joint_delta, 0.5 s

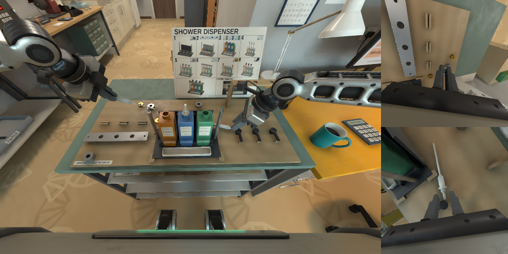R joints 95 57 -112 113 91 -52 -15, 428 -175 51, 14 34 -93, 93 -37 1, 26. L joints 119 66 -120 116 84 -61 -46, 471 274 151, 40 -11 -91, 91 -9 41, 5. Torso joints 388. Base. Head 0 52. Camera 115 0 434, 62 0 -79, 0 -100 0

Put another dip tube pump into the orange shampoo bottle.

R500500500501500500501500 L625201558531524235597495 B500500500 E501500
